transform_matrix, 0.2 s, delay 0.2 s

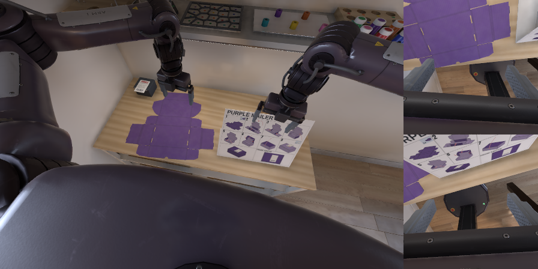R 461 -155 381, 0 0 -100, -13 -99 0, 110. L 500 222 371, -1 0 -100, -13 -99 0, 110. Base. Camera 119 17 837, 45 12 -88, 26 -97 0
right matrix: 0.991 -0.134 -0.004 0.461 -0.134 -0.991 0.002 -0.155 -0.005 -0.001 -1.000 0.381; gripper: 0.110
left matrix: 0.991 -0.130 -0.005 0.500 -0.130 -0.991 -0.003 0.222 -0.005 0.004 -1.000 0.371; gripper: 0.110
base: 0.000 0.000 0.000

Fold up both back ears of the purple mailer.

right matrix: 0.991 -0.133 -0.005 0.461 -0.133 -0.991 0.003 -0.157 -0.005 -0.003 -1.000 0.381
left matrix: 0.991 -0.130 -0.005 0.500 -0.130 -0.991 -0.002 0.220 -0.005 0.002 -1.000 0.371
base: 0.005 0.051 0.117
